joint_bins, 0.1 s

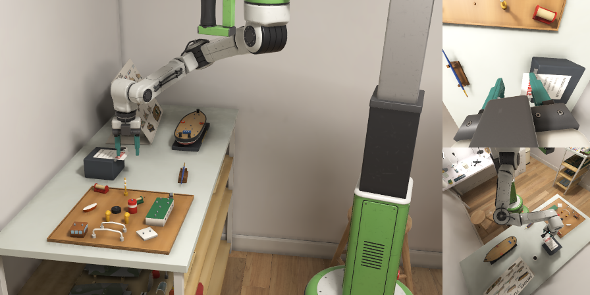R joints 37 72 -110 112 65 -79 -36, 778 116 946, 0 0 -100, 90 44 0, 55. Torso joints 575. Base. Camera -149 1606 1692, 33 -86 -39, -93 -37 2

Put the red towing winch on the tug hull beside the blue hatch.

118 126 131 121 128 127 146 148 128 128 128 128
